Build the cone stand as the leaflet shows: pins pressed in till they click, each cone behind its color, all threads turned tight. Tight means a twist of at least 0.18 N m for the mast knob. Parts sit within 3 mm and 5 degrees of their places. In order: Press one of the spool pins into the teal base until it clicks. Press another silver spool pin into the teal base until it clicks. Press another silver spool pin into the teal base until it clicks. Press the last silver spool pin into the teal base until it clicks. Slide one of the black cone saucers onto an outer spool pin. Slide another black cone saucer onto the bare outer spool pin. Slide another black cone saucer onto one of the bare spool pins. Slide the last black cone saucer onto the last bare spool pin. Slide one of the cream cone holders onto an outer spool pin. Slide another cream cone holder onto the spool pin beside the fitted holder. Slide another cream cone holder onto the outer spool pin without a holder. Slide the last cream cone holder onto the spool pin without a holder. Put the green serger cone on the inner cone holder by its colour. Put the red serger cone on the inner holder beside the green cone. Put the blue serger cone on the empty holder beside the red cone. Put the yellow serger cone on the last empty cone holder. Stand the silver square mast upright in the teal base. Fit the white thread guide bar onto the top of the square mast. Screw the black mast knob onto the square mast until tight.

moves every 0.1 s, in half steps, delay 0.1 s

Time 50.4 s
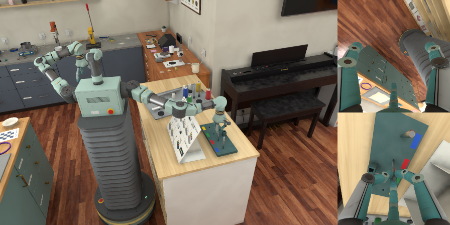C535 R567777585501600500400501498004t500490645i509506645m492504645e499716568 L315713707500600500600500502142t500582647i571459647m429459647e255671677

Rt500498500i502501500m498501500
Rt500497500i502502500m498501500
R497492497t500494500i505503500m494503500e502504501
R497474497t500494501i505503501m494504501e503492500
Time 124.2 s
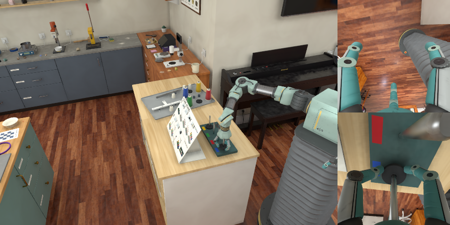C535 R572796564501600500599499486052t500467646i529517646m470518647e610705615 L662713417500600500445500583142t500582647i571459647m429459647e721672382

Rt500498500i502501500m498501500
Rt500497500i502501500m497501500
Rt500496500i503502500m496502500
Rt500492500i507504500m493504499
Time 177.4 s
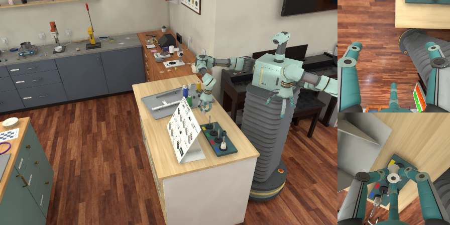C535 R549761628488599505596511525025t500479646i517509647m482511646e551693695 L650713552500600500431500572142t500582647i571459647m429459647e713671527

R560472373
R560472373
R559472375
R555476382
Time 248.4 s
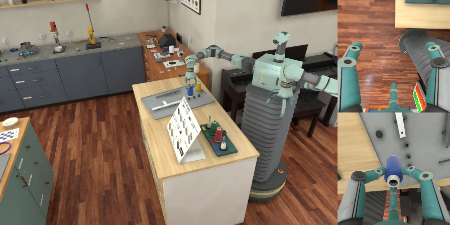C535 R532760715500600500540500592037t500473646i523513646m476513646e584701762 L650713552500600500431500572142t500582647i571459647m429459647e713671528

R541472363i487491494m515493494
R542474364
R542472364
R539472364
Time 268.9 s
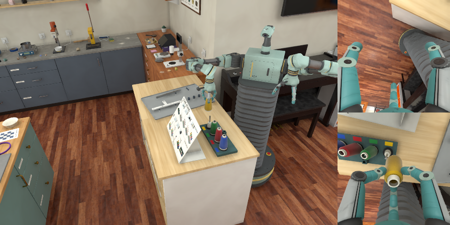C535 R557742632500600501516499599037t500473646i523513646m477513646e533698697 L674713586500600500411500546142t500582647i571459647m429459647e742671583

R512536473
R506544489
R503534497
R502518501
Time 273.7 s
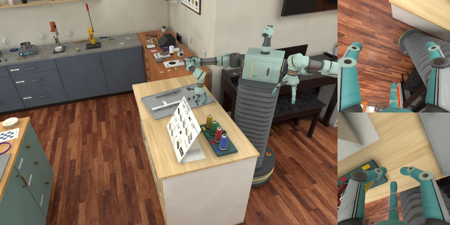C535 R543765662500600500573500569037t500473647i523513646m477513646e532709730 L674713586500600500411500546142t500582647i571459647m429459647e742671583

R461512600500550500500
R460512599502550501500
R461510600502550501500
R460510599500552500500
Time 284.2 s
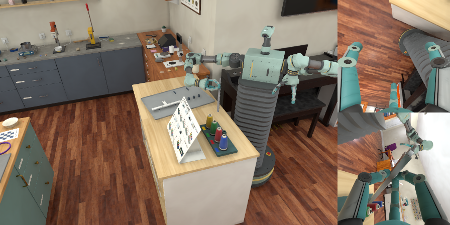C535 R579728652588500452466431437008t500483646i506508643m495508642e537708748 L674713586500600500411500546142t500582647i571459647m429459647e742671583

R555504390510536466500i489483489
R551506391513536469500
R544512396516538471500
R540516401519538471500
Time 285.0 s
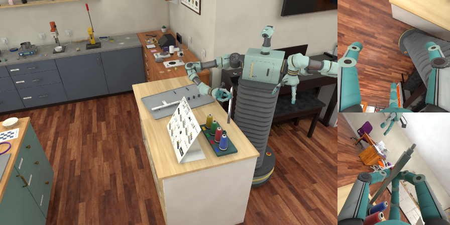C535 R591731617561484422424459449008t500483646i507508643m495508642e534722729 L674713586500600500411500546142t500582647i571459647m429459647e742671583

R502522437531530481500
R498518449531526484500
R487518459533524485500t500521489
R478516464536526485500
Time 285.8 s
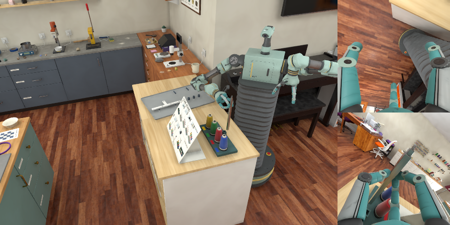C535 R584738600532511406406493467008t500484646i506508643m495508642e546754720 L674713586500600500411500546142t500582647i571459647m429459647e742671583

R465512492526516493500
R478506498
hold
hold
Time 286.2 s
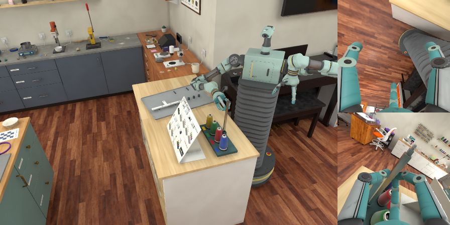C535 R580740599526520406404499473008t500484646i506508643m495508642e545753718 L674713586500600500411500546142t500582647i571459647m429459647e742671583

hold
hold
R503502503497496497500
R503508503494494498500
R502512504
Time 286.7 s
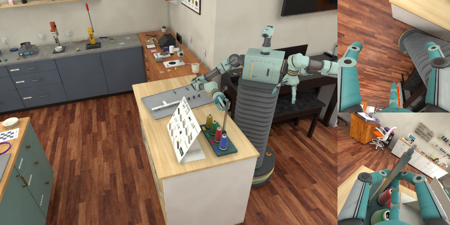C535 R579741599526520406404499473008t500484646i506508643m495508642e545753718 L674713586500600500411500546142t500582647i571459647m429459647e742671583

R502512504
R502508504498498499500
hold
hold
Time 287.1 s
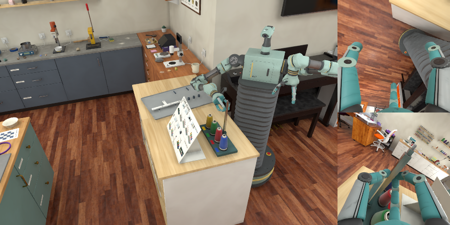C535 R580743599529518406404499471008t500484646i506508643m495508642e545753720 L674713586500600500411500546142t500582647i571459647m429459647e742671583

hold
hold
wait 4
R502502504
R502508504
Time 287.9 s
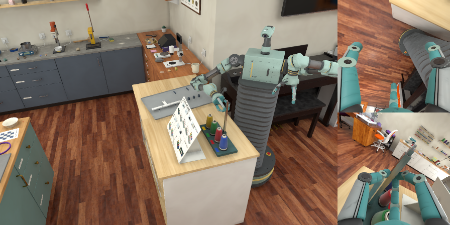C535 R580743600529518406405500470008t500484646i506508643m495508642e545753720 L674713586500600500411500546142t500582647i571459647m429459647e742671583

R500514503
R500516503
R502512501
hold
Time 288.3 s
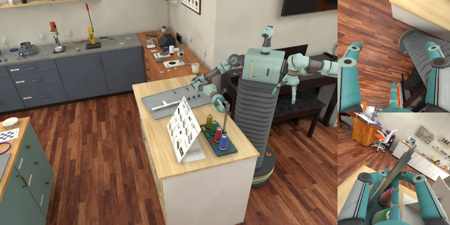C535 R579746600529518406405500470008t500484646i506508643m495508642e546754721 L674713586500600500411500546142t500582647i571459647m429459647e742671583

hold
hold
hold
R503512503
R503528503
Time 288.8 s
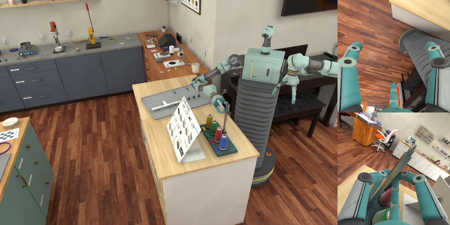C535 R579746600529518406405500470008t500484646i506508643m495508642e546754721 L674713586500600500411500546142t500582647i571459647m429459647e742671583

R502540504
R500542503t500516492i488490491m511490491
R502530501t500506498i496496498m504496498
R502516501t500499500i501500500m499500500
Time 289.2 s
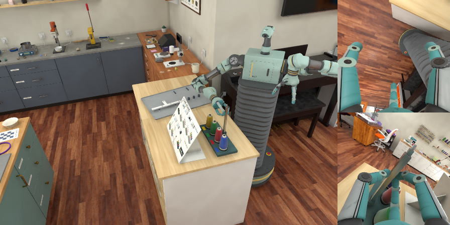C535 R579753600529518406405500470008t500483646i506508643m495508642e547756723 L674713586500600500411500546142t500582647i571459647m429459647e742671583

Rt500498500i502501500m498501500
Rt500497499i503502500m497502500
Rt500497499i503502500m497502500
Rt500494500i509503502m490503502
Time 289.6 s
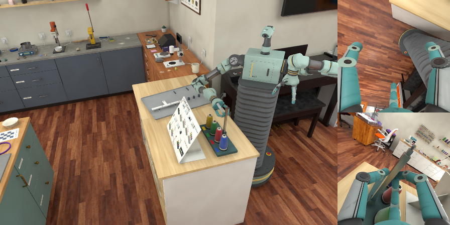C535 R579754600529518406405500470014t500480646i509510643m492509643e548757723 L674713586500600500411500546142t500582647i571459647m429459647e742671583

Rt500496501i510503503m489503503
Rt500498500i509502502m490502502
Rm494501502
Ri503500501
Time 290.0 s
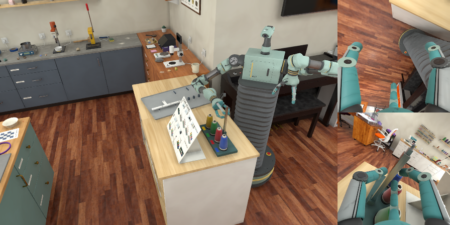C535 R579754600529518406405500470030t500475646i519512646m481512645e548757723 L674713586500600500411500546142t500582647i571459647m429459647e742671583

hold
Rm499500500
Rm499500500
hold
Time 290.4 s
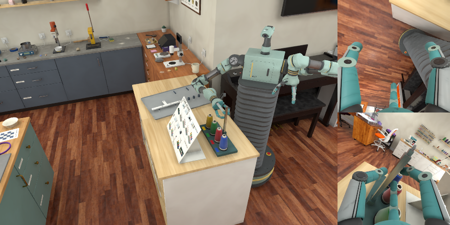C535 R579754600529518406405500470033t500475646i521512647m479512646e548757723 L674713586500600500411500546142t500582647i571459647m429459647e742671583

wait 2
R499488523497500503500
R494482545494498508500
R495480566487496515500
R499484574482492524500
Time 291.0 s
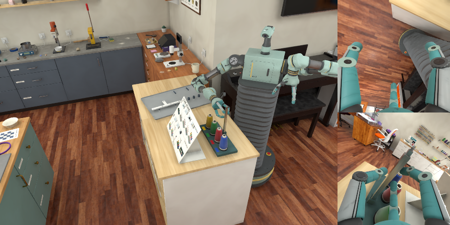C535 R579753602529517406405498470033t500475646i521512647m479512646e547755726 L674713586500600500411500546142t500582647i571459647m429459647e742671583

R504494571479490532500
R507500560477486538500
R506508549475486539500
R505510541477484541500
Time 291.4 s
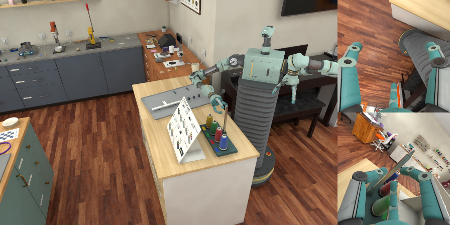C535 R579752613532512406408480466033t500475646i521512647m479512646e544746737 L674713586500600500411500546142t500582647i571459647m429459647e742671583

R500512534477484541500
R496512533478484542500t500495500i504502500m496502500
R493514531481484542500t500490500i509505500m491505500
R491514529483484543500
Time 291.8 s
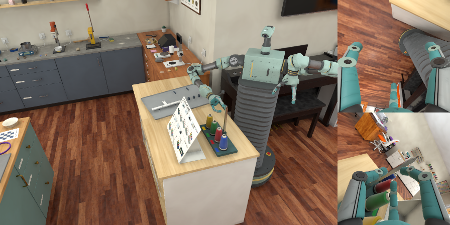C535 R579754619537508408418456463035t500474646i522513647m478513646e539733739 L674713586500600500411500546142t500582647i571459647m429459647e742671583

R487514528484484541500
R486512527486482543500
R480512528487482544500
R476512527489482545500
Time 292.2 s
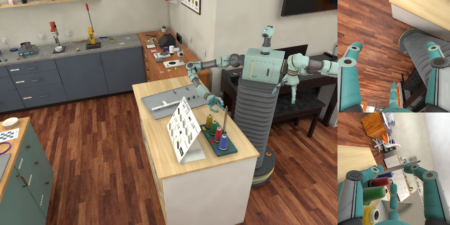C535 R577756623543509410434435462053t500466646i530517647m470517646e536725740 L674713586500600500411500546142t500582647i571459647m429459647e742671583

R470512530490482544500
R465512533492482545500
R461510538494480545500
R457510542497480544500
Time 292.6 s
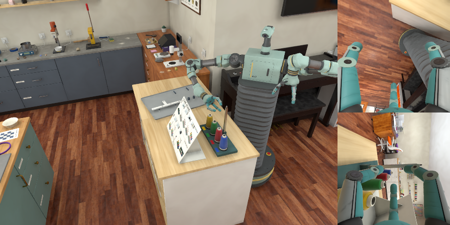C535 R572759628549515414456419461053t500465646i530517647m470517646e536719741 L674713586500600500411500546142t500582647i571459647m429459647e742671583

R452510549500480544500
R449510556502480545500
R443510562504480545500
R443512569506478544500
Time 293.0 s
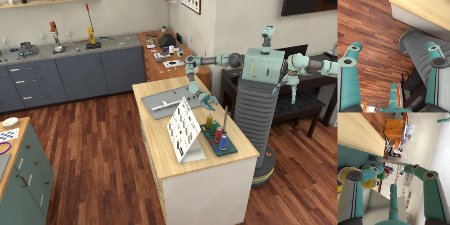C535 R563761636553529420485411458053t500465646i530517647m470517646e536712747 L674713586500600500411500546142t500582647i571459647m429459647e742671583

R439512577508478543500
R439514584510476542500
R436514590513476541500
R434516596513476541500
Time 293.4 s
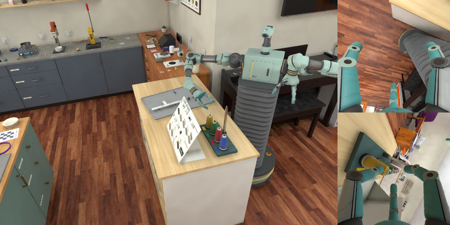C535 R555764647554542427508411455053t500465646i530517647m470517646e538707751 L674713586500600500411500546142t500582647i571459647m429459647e742671583

R431516599514474540500
R432518602515474538500
R430520601516472537500
R429522602516472537500
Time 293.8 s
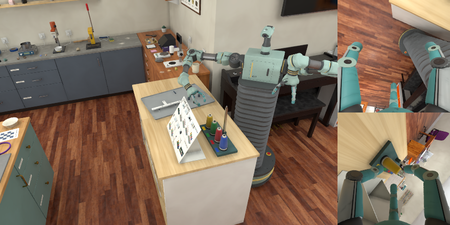C535 R544767662552559438534419452053t500465646i530517647m470517646e541703757 L674713586500600500411500546142t500582647i571459647m429459647e742671583

R427522598516472537500
R424522598518472535500
R422522594519470537500
R422524591519470537500
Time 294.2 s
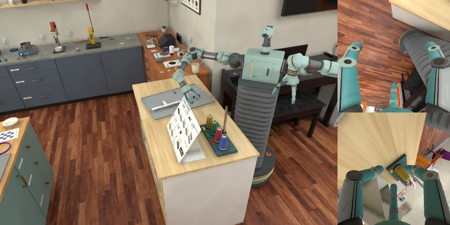C535 R531772679547574452556433452053t500465646i530517647m470517646e542700759 L674713586500600500411500546142t500582647i571459647m429459647e742671583

R419524589519470537500
R417524585519470534500
R411524580519470534500
R409526576519470534500
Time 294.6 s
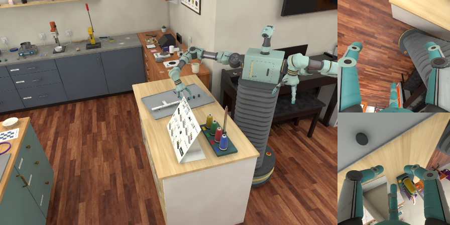C535 R518776693538586467575450457053t500465646i530517647m470517646e542699759 L674713586500600500411500546142t500582647i571459647m429459647e742672583

R406526570520470535500
R404526566520472535500
R401526561519472537500
R399528557518472535500
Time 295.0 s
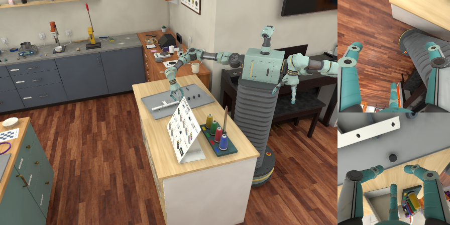C535 R502781706526595482589470467053t500465646i530517647m470517646e540701756 L674713586500600500411500546142t500582647i571459647m429459647e742672583

R394530550518470535500
R396534544519472534500
R414536532516478528500
R435534522511484522500
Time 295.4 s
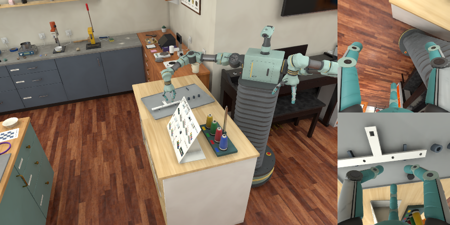C535 R485787714509599494597490480053t500465646i530517647m470517646e538706751 L674713586500600500411500546142t500582647i571459647m429459647e742672583

R463524511507490514500
hold
hold
R502498501
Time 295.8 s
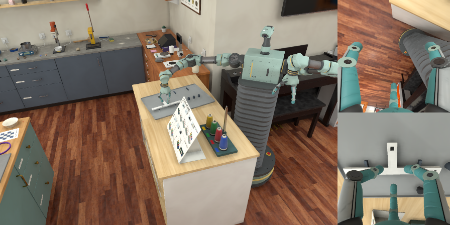C535 R476792717501600500599499486053t500465646i530517647m470517646e536711747 L674713586500600500411500546142t500582647i571459647m429459647e742672583

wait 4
R503496500
hold
hold
hold
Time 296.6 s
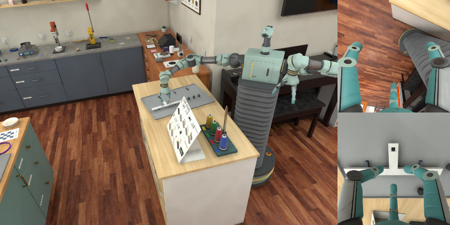C535 R476792717500600500599500487053t500465646i530517647m470517646e536711747 L674713586500600500411500546142t500582647i571459647m429459647e742672583

R504512498
R505530497
R505542497
R503542500
R503530500e497514482
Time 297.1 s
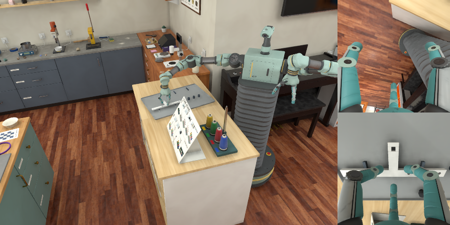C535 R476795716500600500599500487053t500465646i530517647m470517646e536713745 L674713586500600500411500546142t500582647i571459647m429459647e742672583

hold
hold
Rt500503500i496498500m503498500
Rt500504500i495497500m504498500
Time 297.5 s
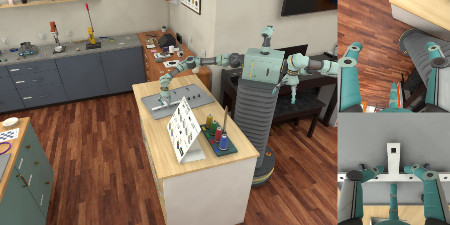C535 R476800716500600500599500487053t500465646i530517647m470517646e536714744 L674713586500600500411500546142t500582647i571459647m429459647e742671583

Rt500504500m504498500
Rt500504500i495497500m504498500
Rt500504500i495497500m504498500
Rt500504500i495497500m504498500
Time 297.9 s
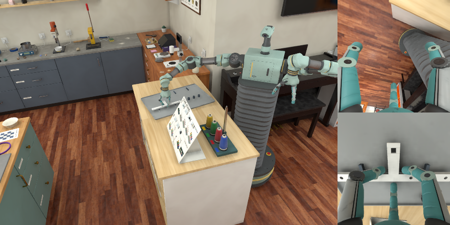C535 R476800716500600500599500487041t500471646i524514647m475515646e536714744 L674713586500600500411500546142t500582647i571459647m429459647e742671583

Rt500504500i495497500m504498500
Rt500504500i495497500m504498500
Rt500504500i495497499m504498500
Rt500504500i499500499m499500500
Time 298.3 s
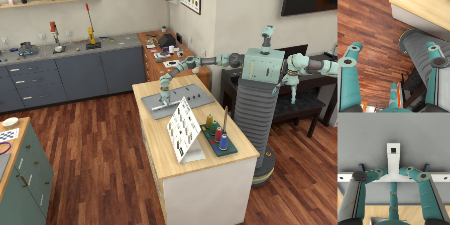C535 R476800716500600500599500487032t500476646i519511647m478513647e536714744 L674713586500600500411500546142t500582647i571459647m429459647e742671583

Rt500504501
Rt500502499i494497498m505497498
Rt500506497i488492495m513493495
Rt500510494i482489491m519490491
Rt500512494
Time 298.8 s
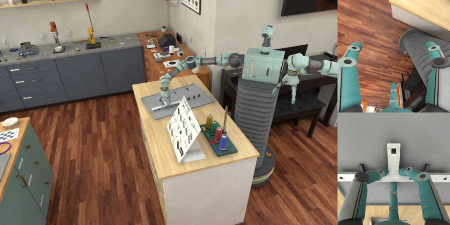C535 R476800716500600500599500487028t500478646i518510646m479512646e536714744 L674713586500600500411500546142t500582647i571459647m429459647e742671583

Rt500508497i488495495m512495495
Rt500507497
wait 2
R503476503
R503450503
R503414503
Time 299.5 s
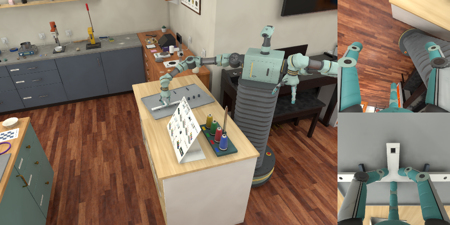C535 R476799716500600500599500487027t500478646i518509646m480511646e536714744 L674713586500600500411500546142t500582647i571459647m429459647e742671583

R504386501
R507366498
R509358495500502500500t500509496i486493493m513493494
R516356487500506500500t500510496i484493492m515493493
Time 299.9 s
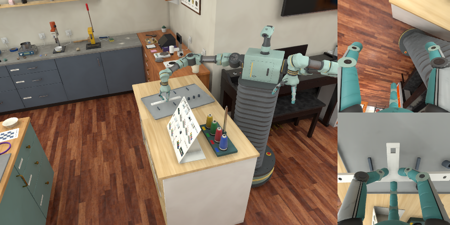C535 R476784716500600500599500487027t500478646i518509647m480511646e537708748 L674713586500600500411500546142t500582647i571459647m429459647e742671583

R523360475500512500500t500511495i483492491m517492492
R536368460500518500500
R549378444500524500500
R560392430500530500500
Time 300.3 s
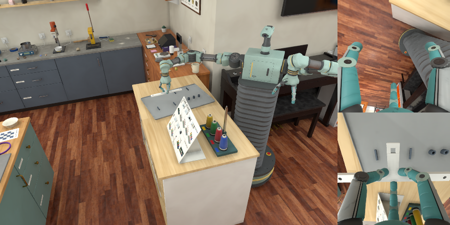C535 R479762713500600500598500482026t500479645i517509646m480511646e538703751 L674713586500600500411500546142t500582647i571459647m429459647e742671583

R569406417500536500500
R578422406500540500500
R581436398498542499500
R584446395498544499500
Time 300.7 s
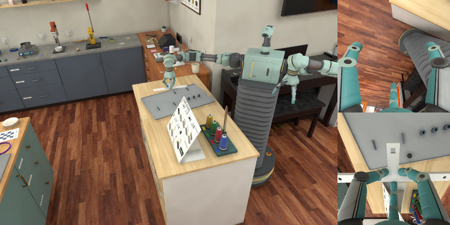C535 R488747700499600500593501464026t500479645i517509646m480511646e537703749 L674713586500600500411500546142t500582647i571459647m429459647e742671583

R586454392498546499500
R589456392500546500500e479500431 Le496500499
R589456392500546500500e480488427 Le496502499
R589456392500546500500e484478422
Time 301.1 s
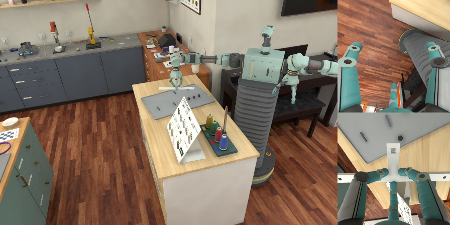C535 R501739683500600500582500442026t500479645i517509646m480511646e534704741 L674713586500600500411500546142t500582647i571459647m429459647e742671583

R588456393498546499500e486472416
R588456393498546499500e489466413
R586456392500546500500e492460406
R586456392500546500500e496458401
